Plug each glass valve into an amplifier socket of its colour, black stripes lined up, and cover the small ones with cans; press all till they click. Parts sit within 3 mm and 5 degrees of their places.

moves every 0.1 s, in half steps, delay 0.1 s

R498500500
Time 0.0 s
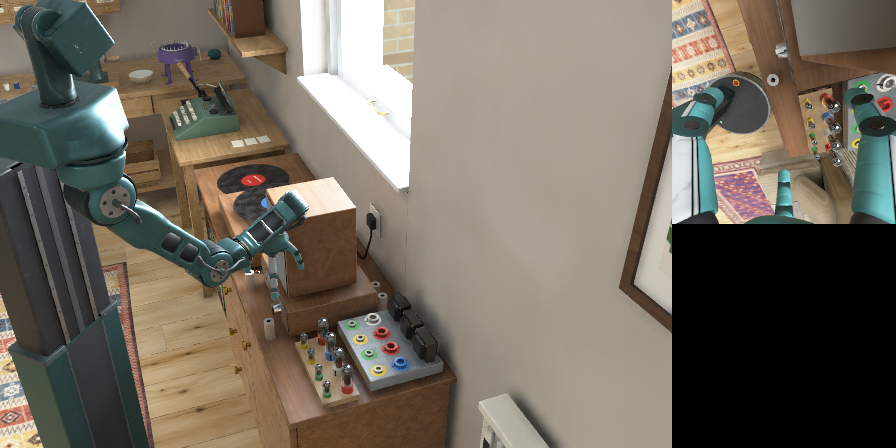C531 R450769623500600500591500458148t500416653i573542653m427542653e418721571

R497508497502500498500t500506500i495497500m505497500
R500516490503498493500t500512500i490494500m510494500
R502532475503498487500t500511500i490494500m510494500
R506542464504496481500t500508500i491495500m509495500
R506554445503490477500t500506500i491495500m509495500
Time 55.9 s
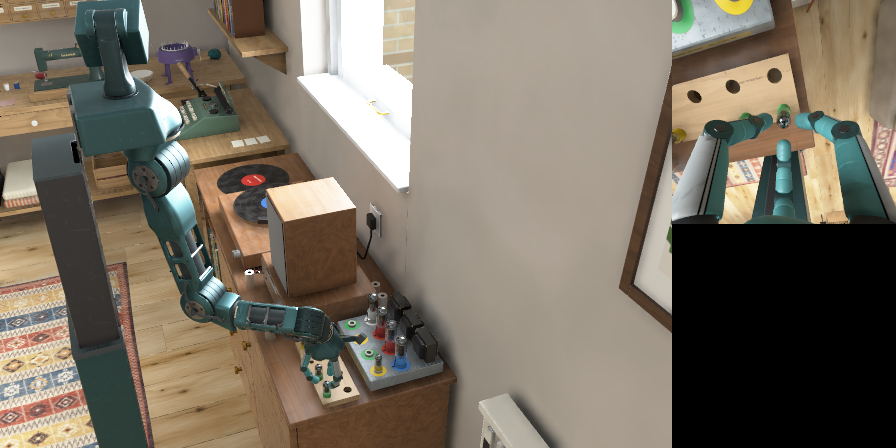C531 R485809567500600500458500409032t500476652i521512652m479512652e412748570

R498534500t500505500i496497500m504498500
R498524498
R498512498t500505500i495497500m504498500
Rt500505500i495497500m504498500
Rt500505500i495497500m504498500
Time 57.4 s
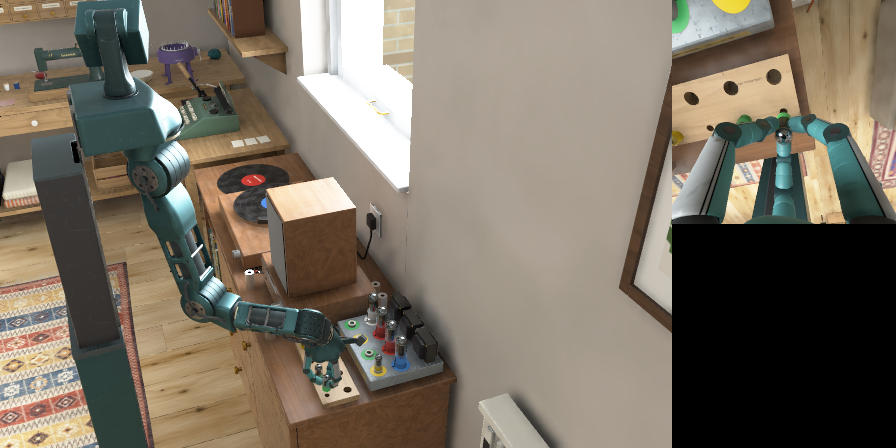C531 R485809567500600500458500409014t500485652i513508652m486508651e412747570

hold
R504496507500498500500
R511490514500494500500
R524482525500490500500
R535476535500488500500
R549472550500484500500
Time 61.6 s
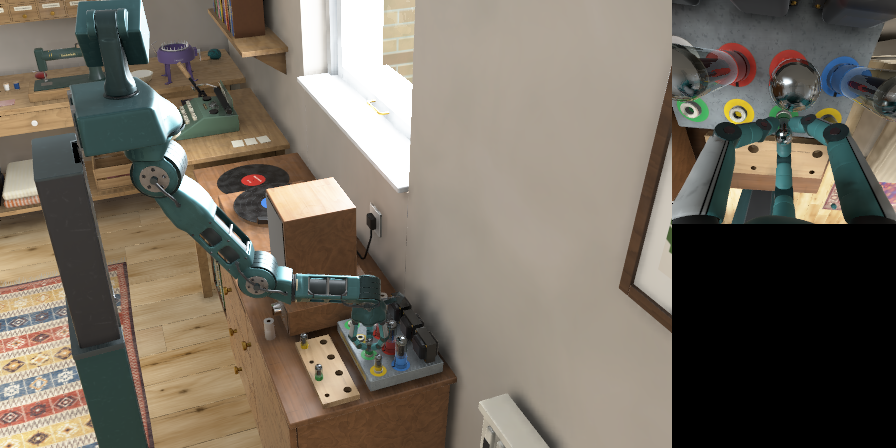C531 R513807598501600501492501400014t500485651i513507652m486508651e444735577

R494498499t500499500i501500500m499500500
R494500499t500499500
R496498499t500499499i501501499m499501499
R496488499t500498499i501501499m498501499
R496474499t500495500i505503500m495503500
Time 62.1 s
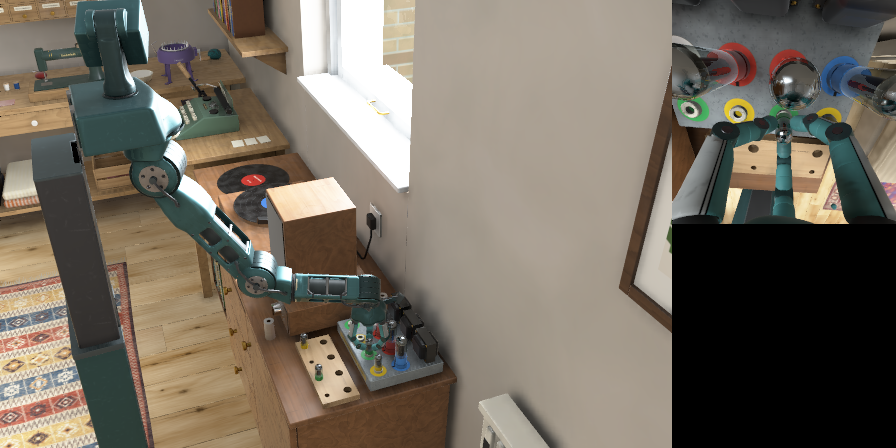C531 R513807598501600501492501400019t500482652i515509652m484509651e444735577

R493460497500502500500t500494500i506503500m495503501
R487450495500508500500m497502501
R468454485500522502500t500498501
R445464474500538502500
R417488462500554502500
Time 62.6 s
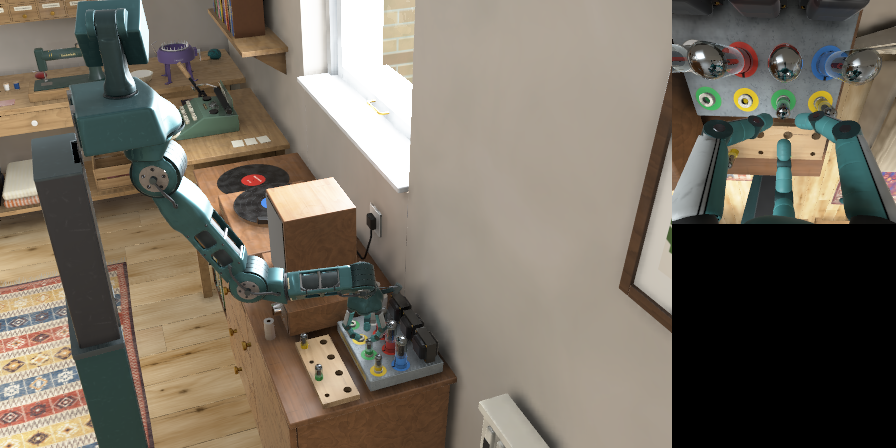C531 R510797596501600501481501402031t500476652i521512652m480512652e439738576

R398508456500564500500
R391524453500566502500m499500501
R400528457498562500500
R418532463498552500500
R438534473498538500500
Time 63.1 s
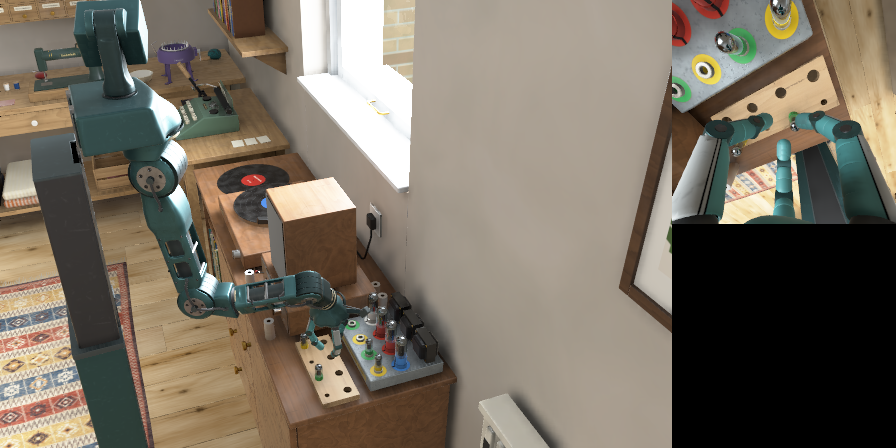C531 R486799585501600500434501425032t500476653i521512652m479512653e408748575

R463532484498522502500
R484528491498510500500
R495518497500502500500
R496508499
hold
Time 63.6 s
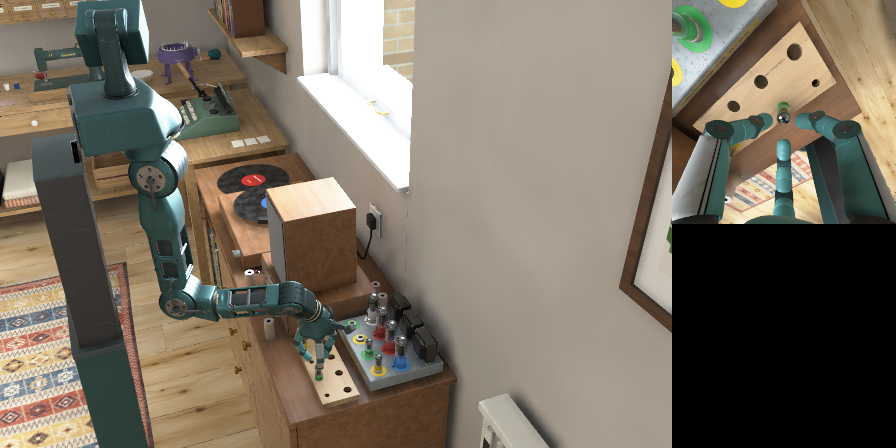C531 R479806583500600500424500435032t500476653i521512652m479512653e397749575

hold
R498512498
R500526498
R500538498
R500540498t500503500i499499501m503498500
R498534498t500506500i497498501m505497500
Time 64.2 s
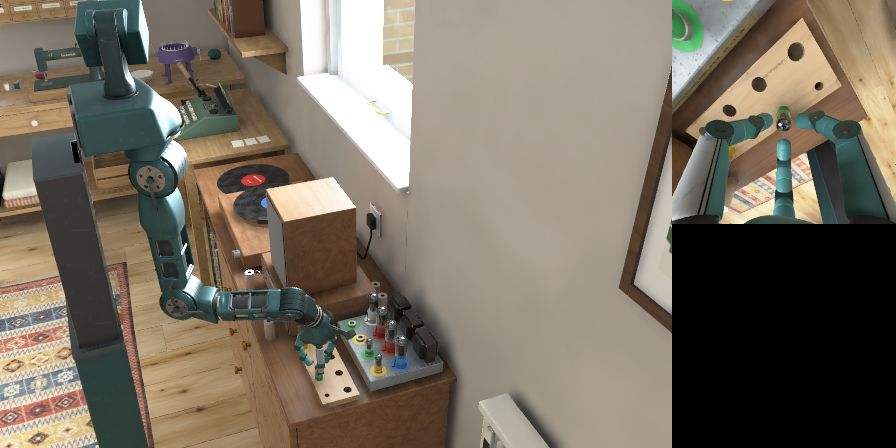C531 R479811583500600500424500435032t500476653i521512652m479512653e398749575

R498524498i496498501m505497500
Rt500506500i495497500m505497500
Rt500505500i494497500m505497500
Rt500506500i494497500m505497500
Rt500502499i497499499m503498499
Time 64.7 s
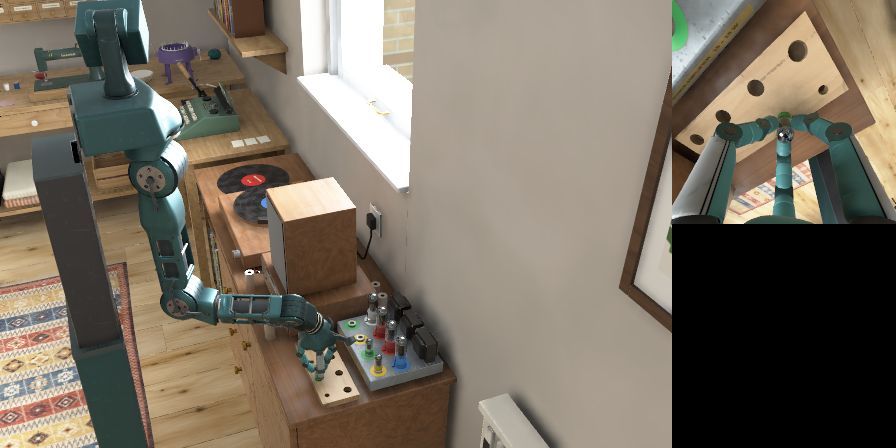C531 R479815582500600500424500435018t500484653i516509654m485509654e398749575

Rt500512493i484491490m516491490
Rt500522486i472484479m528484478
R498494498t500529481i465480471m535480470
R498484498
R498476498t500527483m533481472
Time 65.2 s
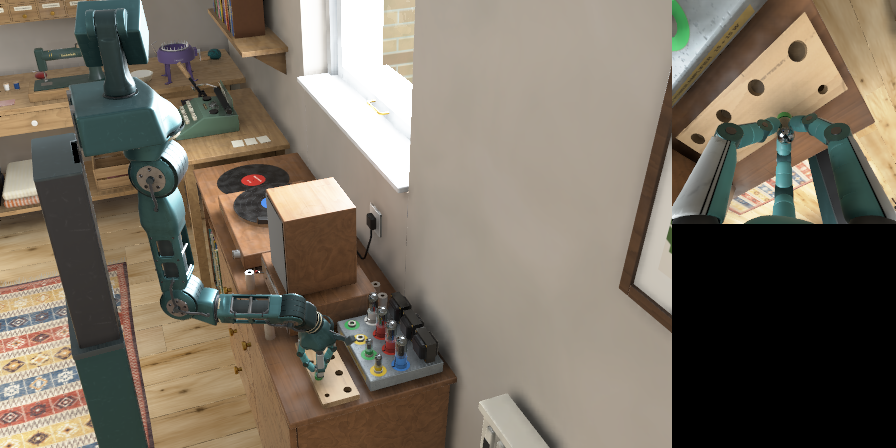C531 R479814582500600500424500435013t500486652i514508652m487507652e398749575

R498474498
R498482498
hold
hold
hold
R502494510500498500500
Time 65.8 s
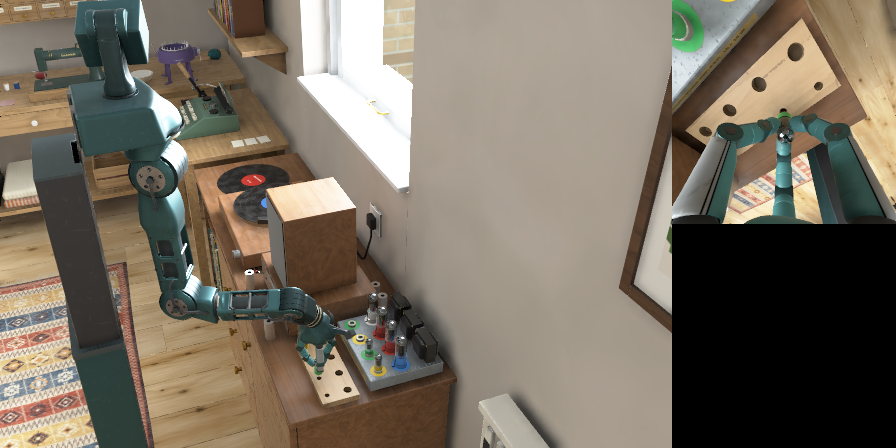C531 R479809582500600500424500435013t500486652i514508652m487507652e397749575

R510488524500494500500
R518480543500490500500
R526476562500486500500
R535474582498482498500
R543474597498478498500
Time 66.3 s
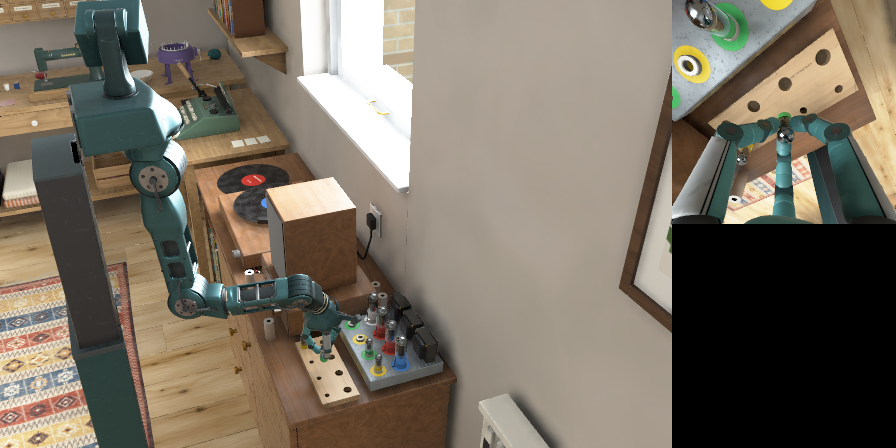C531 R484805593500600499429499429013t500486652i514508652m487507652e402749575

R547474606498476500500
R548474610498476500500
R545480607498478498500
R543488597500480498500
R537502573500484498500
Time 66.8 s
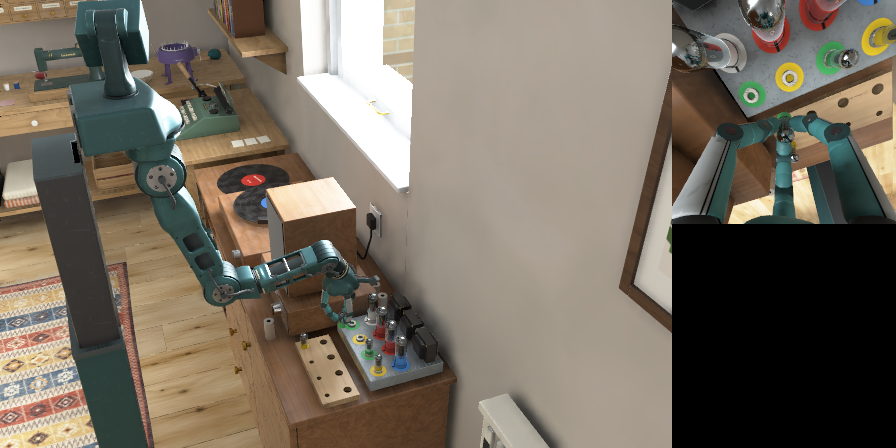C531 R496799620501600496445497417013t500486652i514508652m487507652e419746583

R531512552500490500500
R516522527
R506522509
R498516498
hold
